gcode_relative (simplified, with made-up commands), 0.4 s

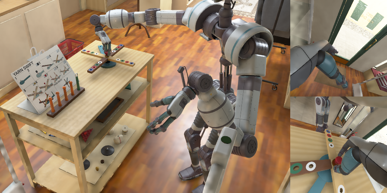R 482 -770 103, 1 5 -100, -10 99 5, 24, tips 21 27 153, 23 88 155, 9 55 79. L 620 341 383, 70 -44 -57, -47 -88 10, 119, tips 21 14 152, 30 -130 154, 6 -130 154. Base. Camera 1029 1157 1182, -33 -72 -61, -91 41 1

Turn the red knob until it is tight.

T1 G91 G1 X0.4 Y0.7 Z0.5 A0.6 B0.2 C17.2 S23.7
T1 M100 (index) -1.0 0.8 0.0
T1 M100 (middle) -1.0 -1.4 12.1
